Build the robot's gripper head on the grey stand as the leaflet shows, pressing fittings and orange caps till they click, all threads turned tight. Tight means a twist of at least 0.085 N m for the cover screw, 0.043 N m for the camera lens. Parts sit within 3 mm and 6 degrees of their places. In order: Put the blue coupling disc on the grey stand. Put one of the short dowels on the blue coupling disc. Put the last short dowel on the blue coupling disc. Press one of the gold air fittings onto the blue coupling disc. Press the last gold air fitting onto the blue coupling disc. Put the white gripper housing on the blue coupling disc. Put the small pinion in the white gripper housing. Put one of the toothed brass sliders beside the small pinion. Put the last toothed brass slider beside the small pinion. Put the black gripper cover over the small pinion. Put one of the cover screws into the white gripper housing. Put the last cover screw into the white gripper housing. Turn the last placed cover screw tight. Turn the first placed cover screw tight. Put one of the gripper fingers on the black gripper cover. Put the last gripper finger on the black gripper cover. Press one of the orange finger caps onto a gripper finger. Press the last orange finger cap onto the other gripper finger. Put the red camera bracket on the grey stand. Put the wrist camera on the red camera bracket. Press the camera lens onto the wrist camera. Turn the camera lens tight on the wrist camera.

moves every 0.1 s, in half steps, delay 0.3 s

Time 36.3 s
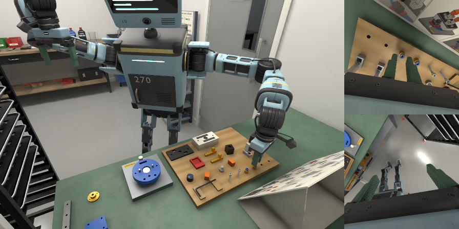C532 R395548425500600500402500519110e348530475 L587636382501600501426501433021e609564453

L500508500
hold
hold
L498500499500500500479
hold
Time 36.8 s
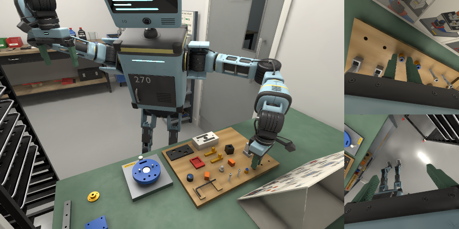C532 R395549425500600500402500519110e348530475 L587640382501600501426501433021e609565452

hold
hold
L500498500
L500494500
L500490500
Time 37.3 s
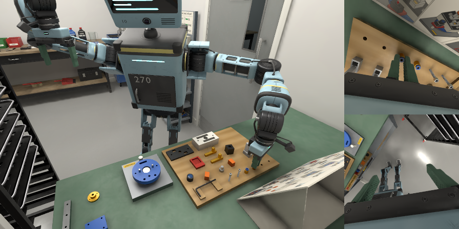C532 R395549425500600500402500519110e348530475 L587640382501600501426501433011e609565452

L500482500
L502476501
L500476500
L500484500
L500492500
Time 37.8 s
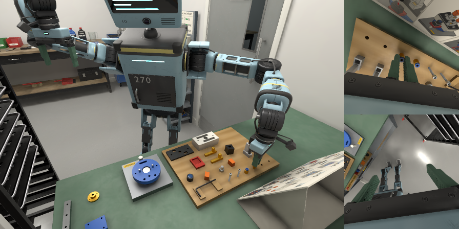C532 R395549425500600500402500519110e348530475 L587637382501600501426501433011e609565452

hold
hold
hold
L484482497
L462466493
L433466487e481484469
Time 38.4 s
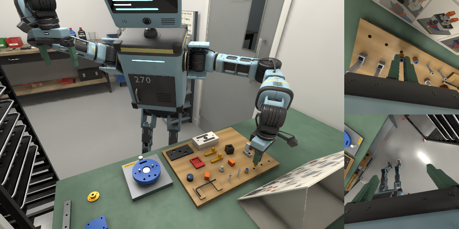C532 R395549425500600500402500519110e348530475 L587634382501600501426501433011e610564453

L409474483e471482456
L397480481
L394488482
L395492480499502502500
L395492480
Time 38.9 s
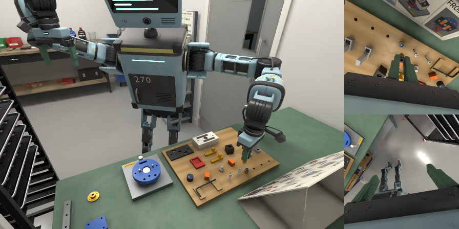C532 R395548425500600500402500519110e348530475 L570627378501600501426501433011e606561447

L395492480e443488446
L394492482
L395490480
L394492482
L395492480
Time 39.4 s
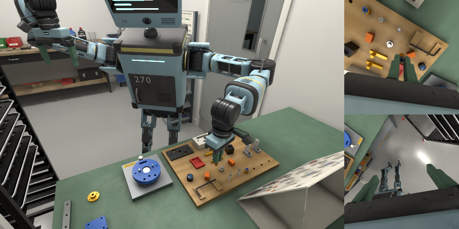C532 R395548425500600500402500519110e348530475 L544624373501600500425501433011e592559432

L395492480
L395492480
L395492480e410490468
L395494480e405494472
L395494480e402500478
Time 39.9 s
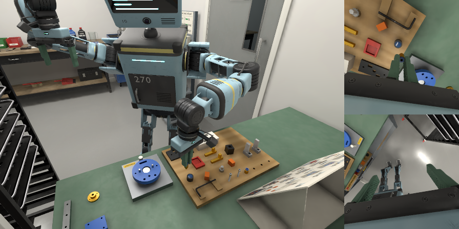C532 R395549425500600500402500519110e348530475 L513622367501600500426501433011e572558418

L401504482
L411508483
L435518489497502500500
L462526493
L485520496
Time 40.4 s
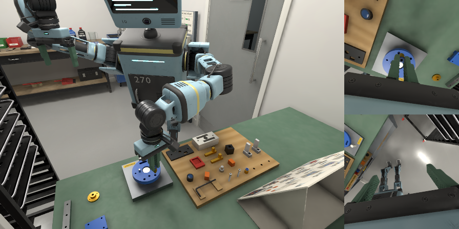C532 R394549425500600500402500519110e348530475 L487621361501600500426501433011e545558411

L496506499
hold
hold
L500504500502500501500
L500508500
L500510500
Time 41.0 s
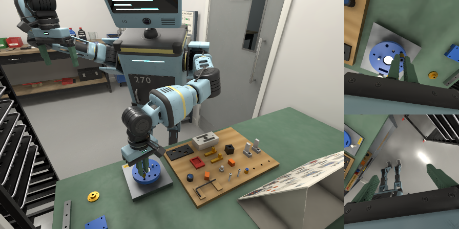C532 R395548425500600500402500519110e348530475 L477625360501600499425500434011e534561410

L500508500
L500508500
L500508500
L500510500
L500510500
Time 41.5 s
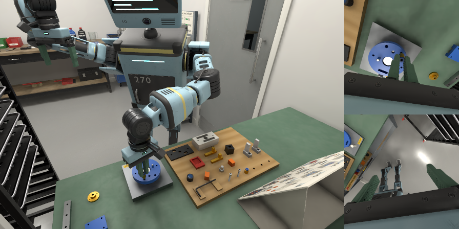C532 R395549425500600500402500519110e348530475 L477627360501600500425500434011e534562410

L502510501
L502508501
L500506500
hold
hold
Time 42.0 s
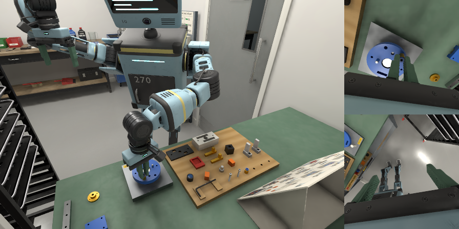C532 R395549425500600500402500519110e348530475 L477629360501600500425500434011e534564410

L500508500
L500514500
L500520500
L500524500
hold
hold
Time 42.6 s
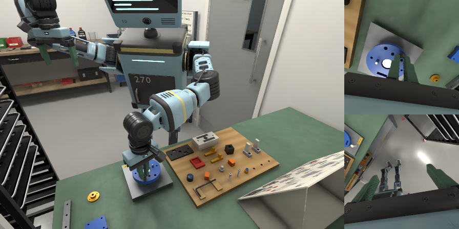C532 R395548425500600500402500519110e348530475 L477630360500600500425500434011e534564410

L500514500
L500506500
L500498500
L500492500
hold
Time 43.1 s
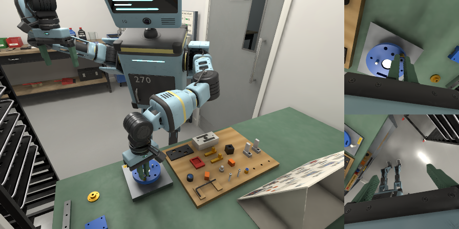C532 R395549425500600500402500519110e348530475 L477630360501600500425500434011e534564410

L500492500
hold
hold
hold
L501502498
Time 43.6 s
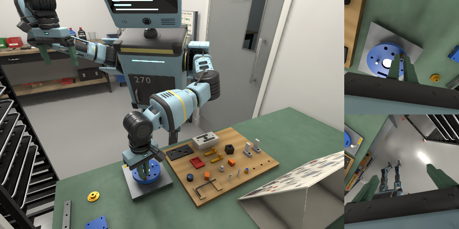C532 R395548425500600500402500519110e348530475 L477630360500600500425500434011e534564410

L501508498
hold
L500504500500500500510
L500502500500500500507
hold
hold
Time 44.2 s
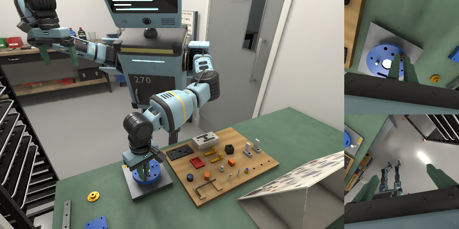C532 R395548425500600500402500519110e348530475 L477630360501600500425501434011e534564410

L499498502
L502478501
L512458502
L546460506
L580472513500500500503
L598486515
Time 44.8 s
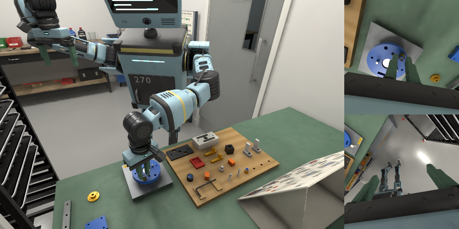C532 R395549425500600500402500519110e348530475 L477630360501600500425501434018e534563410

L601498515
L603506516
L600508516503498500500e585492528
L600508516e582494532
L600506516
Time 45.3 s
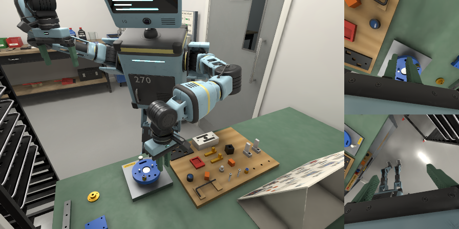C532 R395548425500600500402500519110e348530475 L498622363500600499425500434021e556559413

L601512517
L601510515
L601508515
L601508515
L601508515
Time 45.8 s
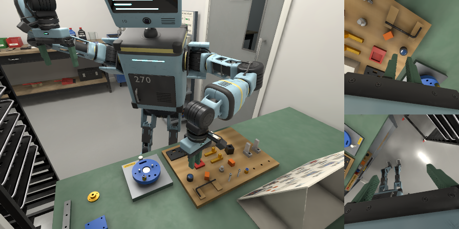C532 R395549425500600500402500519110e348530475 L526624368500600500426500433021e579559422

L601508515
L600510516e550500550
L600514516498498499500
L592520513
L582530512
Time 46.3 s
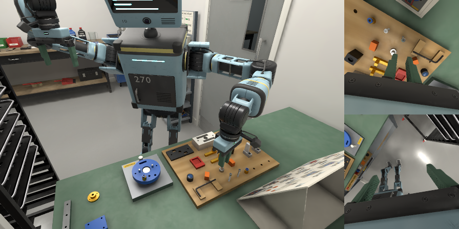C532 R395549425500600500402500519110e348530475 L553627373500600501426501433021e596561435

L553534507
L526534503
L509522502
hold
hold
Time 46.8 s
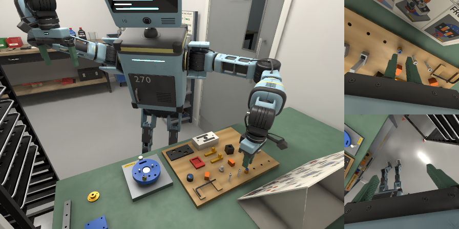C532 R395549425500600500402500519110e348530475 L575632376500600500426500433021e605563446

hold
L498506499
L500512497
L501514498
L500512500
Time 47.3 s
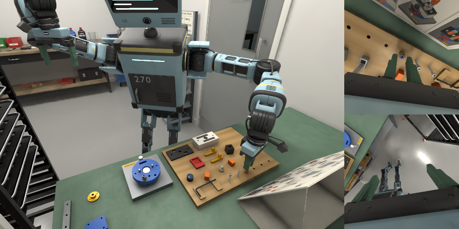C532 R395548425500600500402500519110e348530475 L577636377500600500426500433021e605564446

L500510500
L500508500
hold
hold
L500500500500500500479
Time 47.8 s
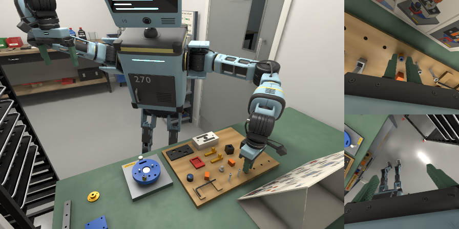C532 R395549425500600500402500519110e348530475 L577639377501600500426501433021e605565445

hold
hold
hold
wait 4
L500498500
L500494500
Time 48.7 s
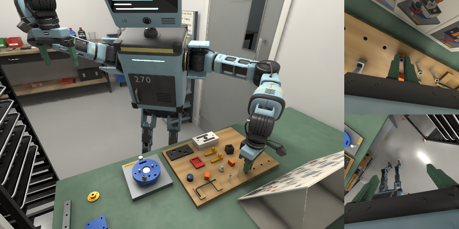C532 R395549425500600500402500519110e348530475 L577640377501600500426501433011e604565445

L500490500
L500482500
L500476500
L500476500
L500484500
L500492500
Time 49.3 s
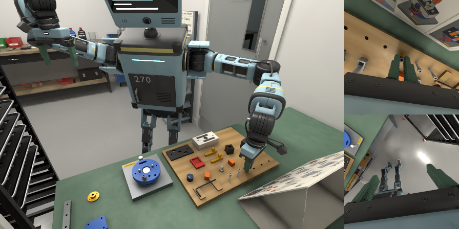C532 R395549425500600500402500519110e348530475 L577638377501600500426501433011e605565446

hold
hold
hold
L493478499
L481460498
L451458494e487482482
